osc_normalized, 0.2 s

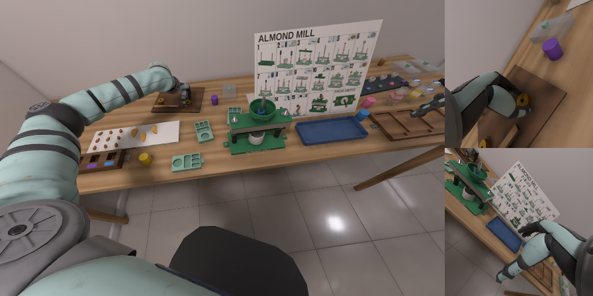R 443 -293 241, 0 0 -100, 92 39 0, 81, tips 13 -10 103, 20 88 104, 5 89 105. L 647 361 24, 0 0 -100, -100 -2 0, 13, tips 13 -21 105, 13 -57 106, 5 -36 56. Base. Head 17 46. Camera 171 24 469, 51 21 -84, 29 -96 -6

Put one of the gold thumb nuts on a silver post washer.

[0.000, 0.000, 0.000, 0.000, 0.000, 0.000, -1.00, 0.000, 0.000, 0.000, 0.000, 0.000, 0.000, 0.000, 0.000, 0.000, 0.001, 0.000, 0.091, 0.000, 0.000, 0.000, 1.00, 0.000, -0.026, -0.006, 0.003, 0.024, -0.009, 0.000, 0.000, -0.010, 0.000, 0.000, 0.000, 0.000, 0.000]
